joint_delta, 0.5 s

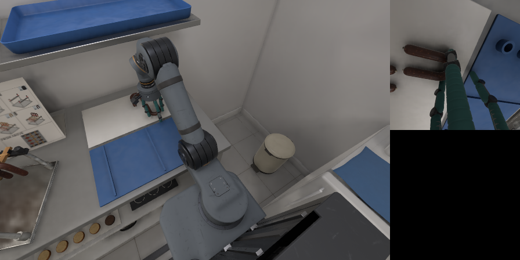R joints 0 -4 35 93 -17 63 16, 607 23 23, -3 -1 -100, -49 -87 2, 75. Torso joints 702. Base. Camera 4 132 667, 51 -30 -81, -50 -87 0

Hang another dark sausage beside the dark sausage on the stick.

R502497485509500506483494
